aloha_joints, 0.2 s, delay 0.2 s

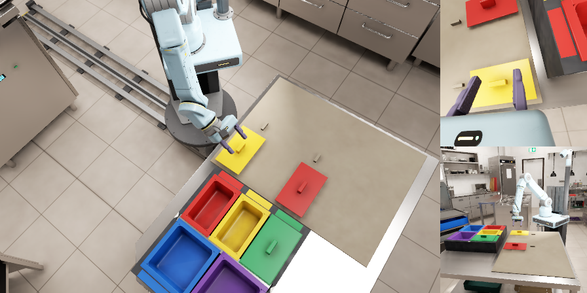R joints 9 41 8 119 114 39 7, 618 72 93, 61 49 -63, 63 -78 1, 60. Torso joints 558. Camera 1095 -10 1081, -45 4 -89, 20 98 -6
[0.164, 0.711, 0.148, 2.076, 1.987, 0.675, 0.129, 0.83, 0.558]

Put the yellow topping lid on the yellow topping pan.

[0.174, 0.711, 0.147, 2.123, 1.964, 0.701, 0.089, 0.83, 0.558]
